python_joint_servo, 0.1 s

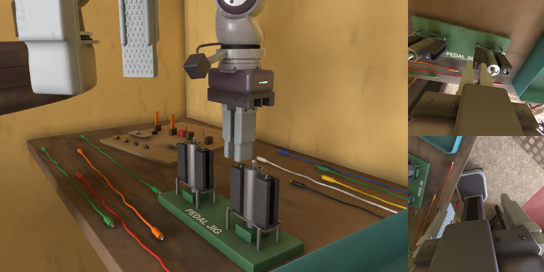R joints -16 -6 30 116 0 39 16, 332 -113 288, 0 0 -100, 0 -100 0, 94. L joints -2 19 37 108 1 15 53, 369 179 143, 0 0 -100, 79 -62 0, 14. Torso joints 829. Base. Camera 470 -338 304, -28 93 -25, 96 29 -1
right.servo_j([-0.272, -0.097, 0.530, 2.024, -0.001, 0.686, 0.273])
right.gripper.move(0.094)
left.servo_j([-0.031, 0.339, 0.652, 1.891, 0.010, 0.260, 0.925])
left.gripper.move(0.014)
torso.move(0.829)
base.move(0.000, 0.000, 0.000)

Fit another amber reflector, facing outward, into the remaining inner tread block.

right.servo_j([-0.274, -0.098, 0.530, 2.025, -0.002, 0.685, 0.276])
left.servo_j([0.026, 0.280, 0.629, 1.926, 0.011, 0.308, 0.877])
